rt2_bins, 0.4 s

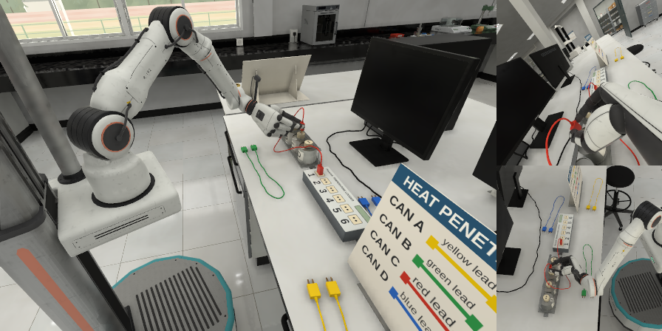R 751 33 134, 84 -37 -39, -41 -91 -4, 8, tips 21 46 176, 22 86 178, 9 63 89, -14 61 80, -31 60 72. Camera 75 -687 590, 42 71 -56, 85 -53 -4

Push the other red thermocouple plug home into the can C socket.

0 128 128 123 127 126 129 255 128 128 128 128 128 128 128 128 128 128 128 128 128 128 128
